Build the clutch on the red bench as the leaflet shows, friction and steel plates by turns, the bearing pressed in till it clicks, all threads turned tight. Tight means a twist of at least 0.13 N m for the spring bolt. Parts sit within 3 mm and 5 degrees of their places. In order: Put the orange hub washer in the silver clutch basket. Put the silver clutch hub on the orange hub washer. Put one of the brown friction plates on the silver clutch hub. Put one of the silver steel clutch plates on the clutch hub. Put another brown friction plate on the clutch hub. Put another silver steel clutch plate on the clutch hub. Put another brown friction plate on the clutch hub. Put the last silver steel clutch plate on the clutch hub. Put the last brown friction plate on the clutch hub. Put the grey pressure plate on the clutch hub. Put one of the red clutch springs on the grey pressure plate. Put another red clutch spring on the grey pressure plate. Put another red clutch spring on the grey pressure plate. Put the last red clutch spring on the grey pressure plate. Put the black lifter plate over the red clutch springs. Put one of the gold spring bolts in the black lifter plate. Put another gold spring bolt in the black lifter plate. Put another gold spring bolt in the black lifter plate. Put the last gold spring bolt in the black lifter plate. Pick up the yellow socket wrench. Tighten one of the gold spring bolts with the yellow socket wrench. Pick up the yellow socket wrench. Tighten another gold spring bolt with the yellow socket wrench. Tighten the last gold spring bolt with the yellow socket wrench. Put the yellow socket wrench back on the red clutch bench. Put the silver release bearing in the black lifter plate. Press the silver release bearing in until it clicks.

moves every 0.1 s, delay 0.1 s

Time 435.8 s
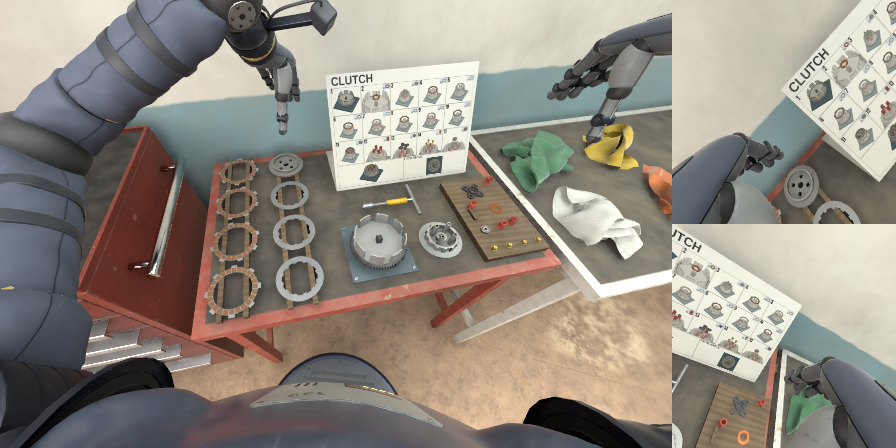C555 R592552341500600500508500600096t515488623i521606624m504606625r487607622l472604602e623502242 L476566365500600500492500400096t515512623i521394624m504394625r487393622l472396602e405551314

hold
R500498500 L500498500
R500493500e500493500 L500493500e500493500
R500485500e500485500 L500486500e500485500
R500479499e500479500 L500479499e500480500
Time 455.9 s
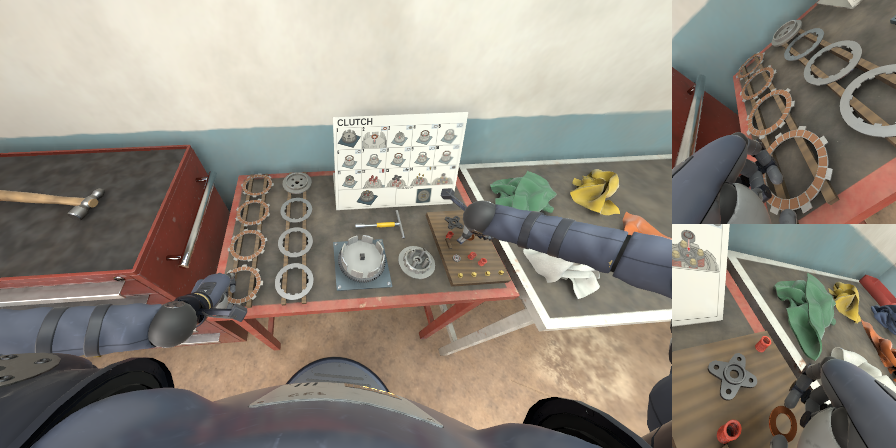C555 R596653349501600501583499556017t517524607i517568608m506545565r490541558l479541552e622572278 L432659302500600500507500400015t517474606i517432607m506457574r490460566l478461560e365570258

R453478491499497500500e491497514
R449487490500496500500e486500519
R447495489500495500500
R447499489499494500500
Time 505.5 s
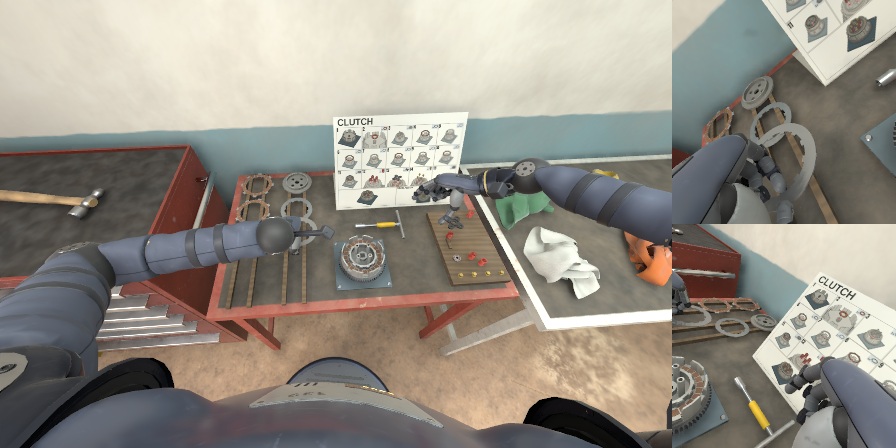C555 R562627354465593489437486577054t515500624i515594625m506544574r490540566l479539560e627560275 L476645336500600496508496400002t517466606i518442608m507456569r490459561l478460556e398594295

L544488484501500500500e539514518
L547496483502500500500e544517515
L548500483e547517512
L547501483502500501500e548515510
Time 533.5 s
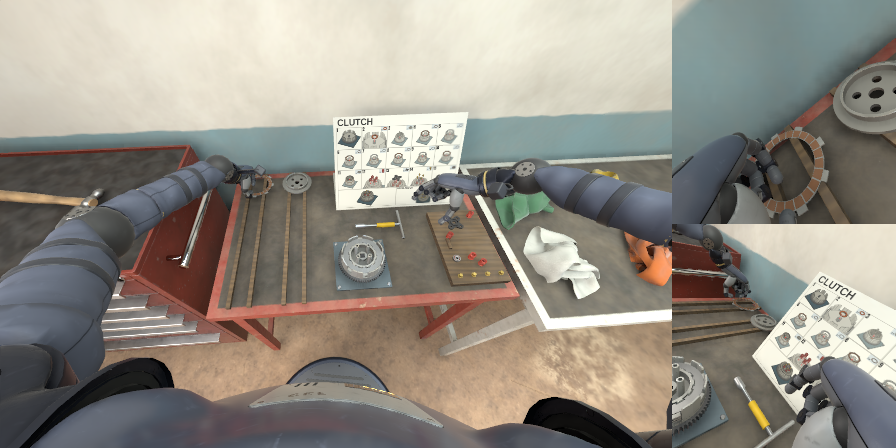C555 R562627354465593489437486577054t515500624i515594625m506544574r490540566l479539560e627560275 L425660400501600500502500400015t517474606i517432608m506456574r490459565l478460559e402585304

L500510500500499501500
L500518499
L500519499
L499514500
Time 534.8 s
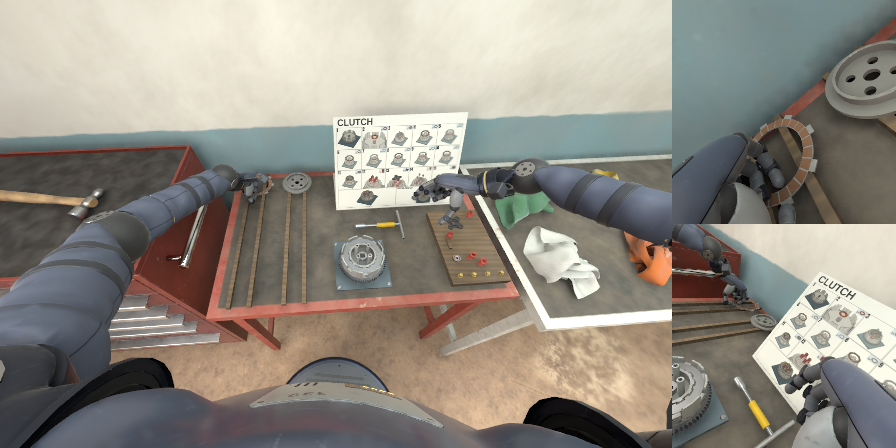C555 R562627354465593489437486577054t515500624i515594625m506544574r490540566l479539560e627560275 L425668400500600500503500400007t518469606i518438608m506456574r490459565l478460559e406588304

Lt500498500i501505500
Li500501500
Lt500498499i501503498
Lt500495497i501507496m500500497r500500497l501500498
Lt501492496i502510495
Lm500500497r500500497l501499497
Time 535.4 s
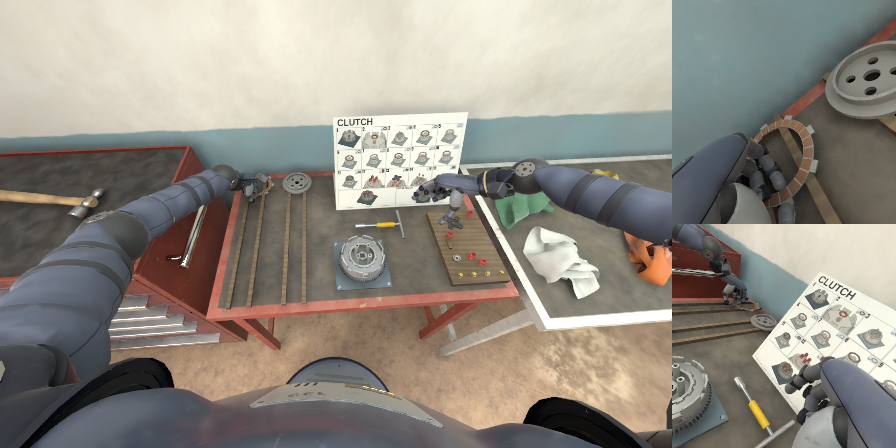C555 R562627354465593489437486577054t515500624i515594625m506544574r490540566l479539560e627560275 L425668400500600500503500400005t518468606i518440608m506456572r490459564l479460558e406588304

Lt501491496i502511495m500500497r500500497
Lm500500497l501500498
Li501511494m500500497r500500497l500500498
hold
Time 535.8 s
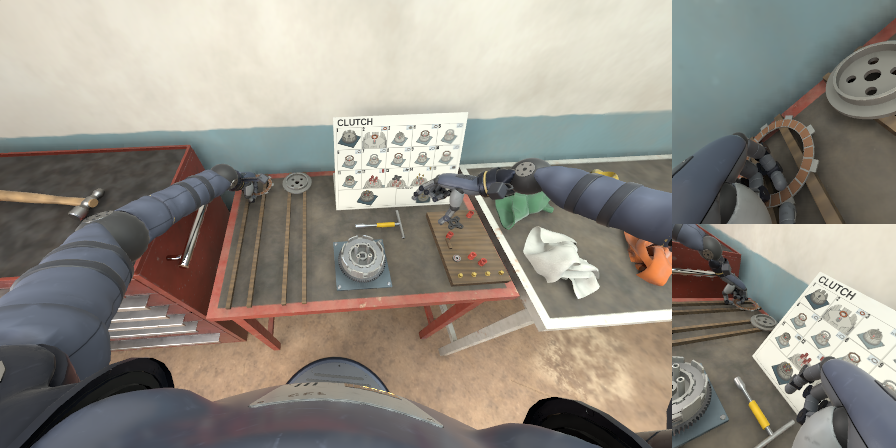C555 R562627354465593489437486577054t515500624i515594625m506544574r490540566l479539560e627560275 L424667400500600500503500400005t519468607i519440609m506456568r490459561l479460555e406588305

Lt500490495m500500497r500499497l500500498
hold
L500498499m500500497r500499498l500499498
L500494500
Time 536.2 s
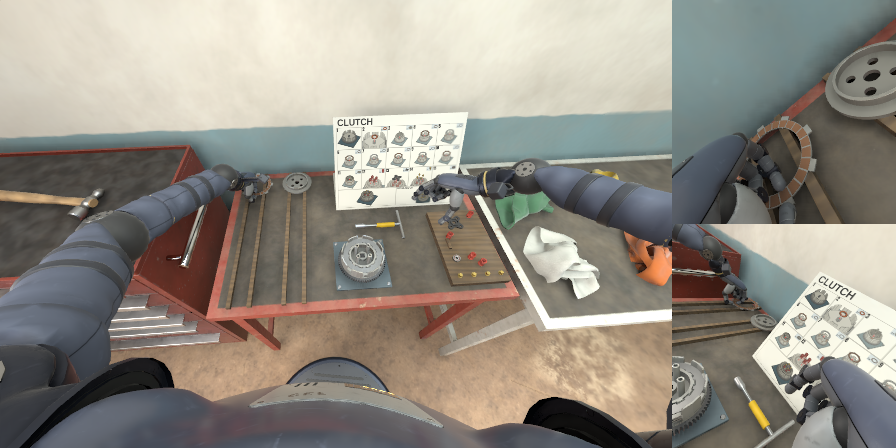C555 R562627354465593489437486577054t515500624i515594625m506544574r490540566l479539560e627560275 L425667400500600500503500400005t518468607i518440609m506456565r490459558l479460553e405588304

L500490500
L500488500m500499499r500499499l500499499
L500488500
L500489500
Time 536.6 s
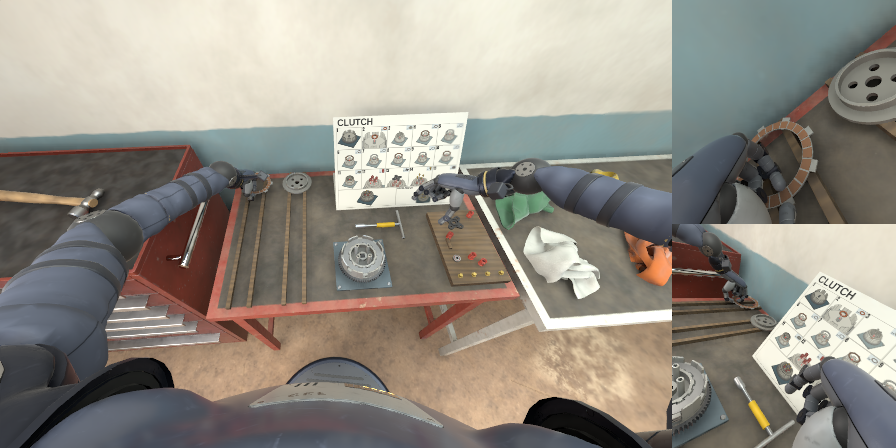C555 R562627354465593489437486577054t515500624i515594625m506544574r490540566l479539560e627560275 L425663400500600500503500400006t518468607i518440609m506455563r490458556l478458551e403586304

L501485499e492491500
L503478497e488487499
L509468493
L516461486
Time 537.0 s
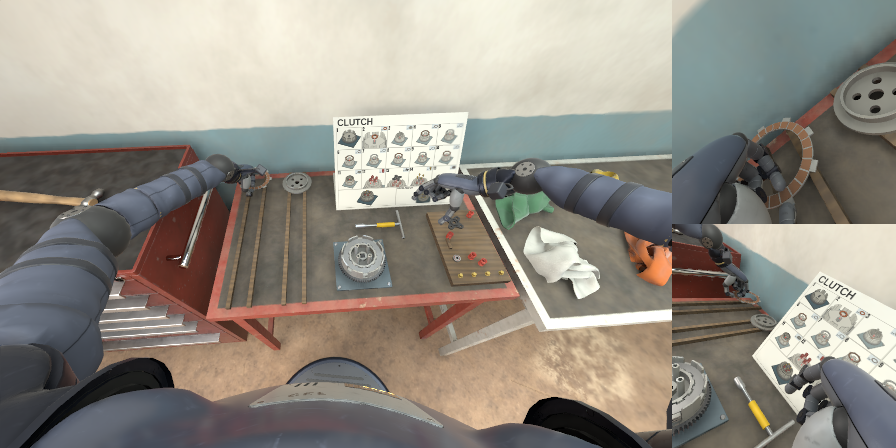C555 R562627354465593489437486577054t515500624i515594625m506544574r490540566l479539560e627560275 L426656399500600500503500400006t518468607i518440609m506455563r490457556l478458551e398581303

L525463478
L534475471500499500500
L540487466
L542496464
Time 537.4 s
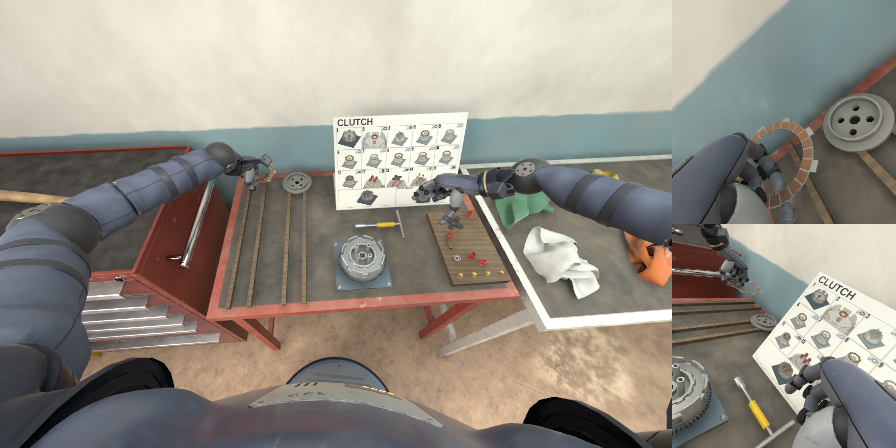C555 R562627354465593489437486577054t515500624i515594625m506544574r490540566l479539560e627560275 L438643389499600501504501400006t518468607i518440609m506455563r490457556l478458551e392579299

L542500464e502505499
L543501464499499500500e506505503
L543501464
L543501463
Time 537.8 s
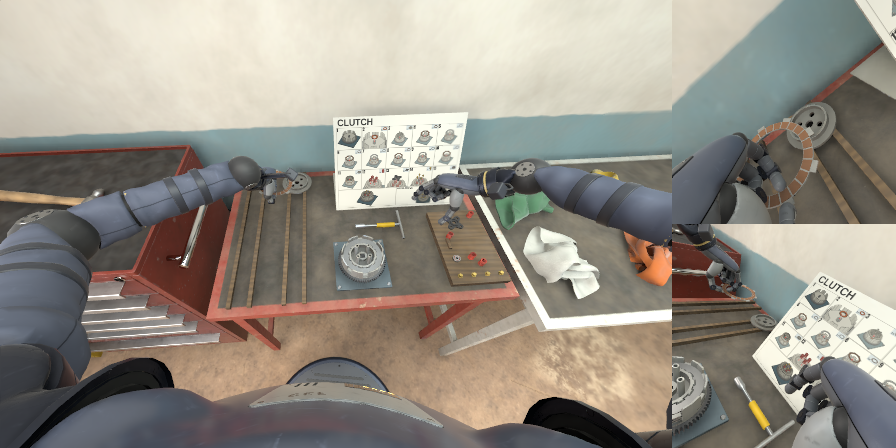C555 R562627354465593489437486577054t515500624i515594625m506544574r490540566l479539560e627560275 L456642374499600501505501400006t518468607i518440609m506455563r490457556l478458551e394582300

L543501464
L543501464
L542501464500499500500e522512509
L542500464
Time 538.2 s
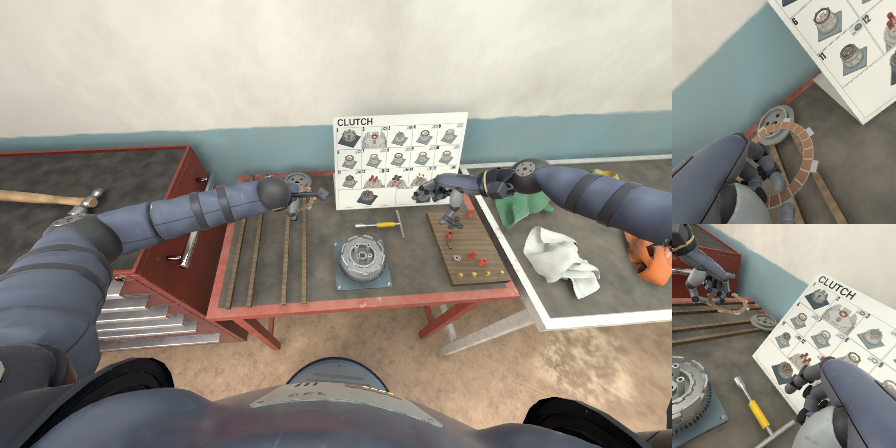C555 R562627354465593489437486577054t515500624i515594625m506544574r490540566l479539560e627560275 L474643358500600500505500400006t518468607i518440609m506455563r490457556l478458551e402587302

L542500464
L543501463499499500500
L543501464e536516508
L542501464e538514507
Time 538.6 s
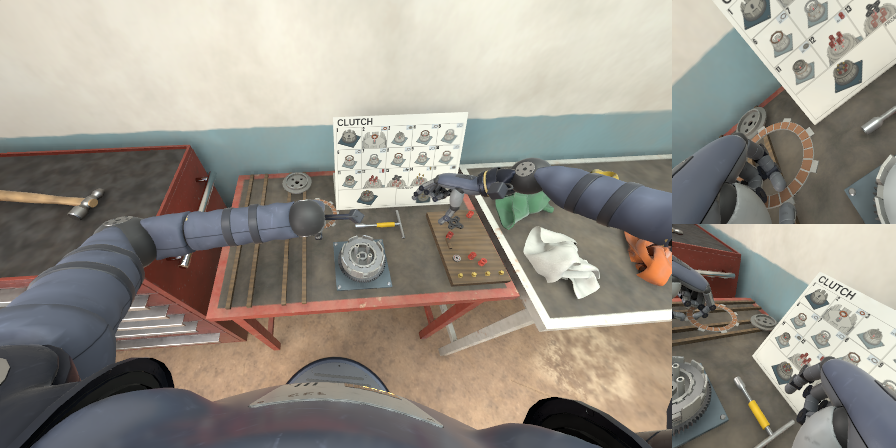C555 R562627354465593489437486577054t515500624i515594625m506544574r490540566l479539560e627560275 L492643343500600500507500400006t518468607i518440609m506455563r490457556l478458551e415594306

L541501465e540514504
L540501466500499500500e542515502
L536502470e538513500
L529504475
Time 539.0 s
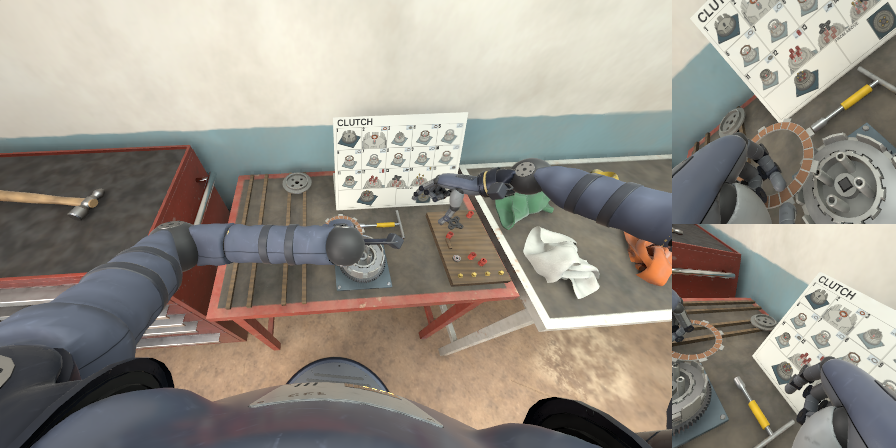C555 R562627354465593489437486577054t515500624i515594625m506544574r490540566l479539560e627560275 L511643327500600500508500400006t518468607i518440609m506455563r490457556l478458551e432600307

L521507481
L516508485
L512507490
L506503495
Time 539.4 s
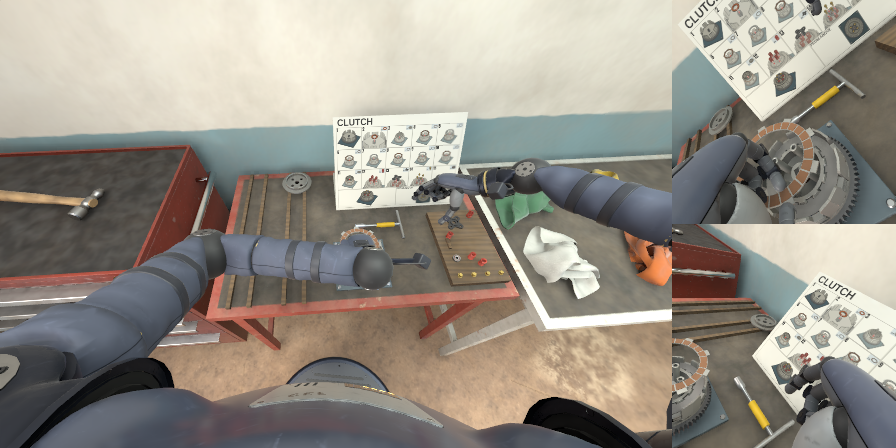C555 R562627354465593489437486577054t515500624i515594625m506544574r490540566l479539560e627560275 L518646320500600500508500400006t518468607i518440609m506455563r490457556l478458551e441604305

hold
hold
hold
L499502501497502498500
